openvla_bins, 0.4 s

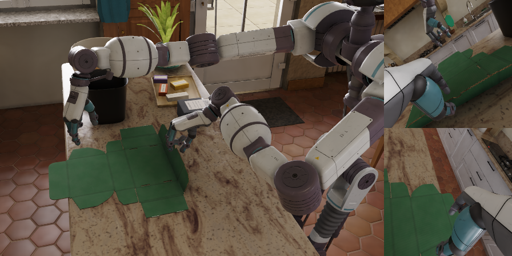R -373 11 1388, 9 68 72, -44 68 -59, 53, tips 21 8 154, 22 108 155, 9 54 93. L -55 72 1460, -28 85 46, 91 8 40, 12, tips 22 -35 153, 23 -81 155, 9 -55 93. Base. Camera 938, 3 -84 -55

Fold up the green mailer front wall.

128 128 128 128 128 128 113 128 128 128 128 128 128 128 128 128 128 139 135 128 128 128 2 128 124 128 129 132 128 128 128 128 128 128 128
